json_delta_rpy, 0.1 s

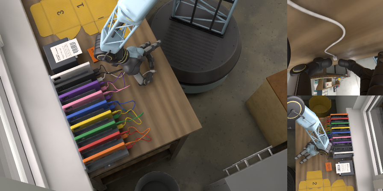R 526 -77 752, -25 58 -77, -96 -27 11, 15, tips 0 -20 157, 30 124 157, 0 18 160, -30 122 159. Camera 1074 107 2052, -31 -13 -94, -38 92 0

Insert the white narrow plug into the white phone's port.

{"arm": {"position": {"x": 0.3, "y": 0.1, "z": -1.7}}}
